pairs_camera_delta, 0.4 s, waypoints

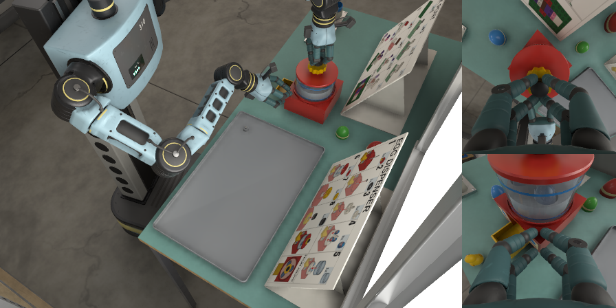R 169 -190 1297, 80 16 58, 24 80 -55, 3, tips 19 -9 131, 19 10 131, -19 9 131, -19 -9 131. L 256 -282 1197, 7 54 84, 17 82 -55, 5, tips 19 12 130, 19 -9 131, -19 -7 130, -19 8 131. Base. Camera 1061, -7 -55 -83

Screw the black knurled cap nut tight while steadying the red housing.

R: position x=+1 y=+3 z=+4 rotation rx=-0.2 ry=-0.6 rz=+0.5 grip=+6 thumb thumb_x=-1 thumb_y=-3 thumb_z=+1 index index_x=+0 index_y=+3 index_z=+1 middle middle_x=+0 middle_y=+1 middle_z=+1 ring ring_x=+0 ring_y=-1 ring_z=+1 | L: position x=+1 y=+1 z=+0 rotation rx=+3.9 ry=+32.7 rz=+49.7 grip=-5 thumb thumb_x=+0 thumb_y=-4 thumb_z=-2 index index_x=+0 index_y=+9 index_z=-4 middle middle_x=+0 middle_y=+7 middle_z=-3 ring ring_x=+0 ring_y=-10 ring_z=-4 | base forward=+0 left=+0 turn_left=+0.0
